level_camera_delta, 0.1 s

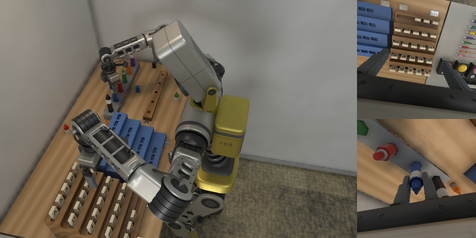R -332 1043 1143, 0 100 0, 61 0 -79, 25. L -238 798 513, 0 100 0, -26 0 -97, 110. Base. Camera 1159, 0 74 67, 100 0 0

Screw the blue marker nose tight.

R499500500500501500519 L500500500 B500500500
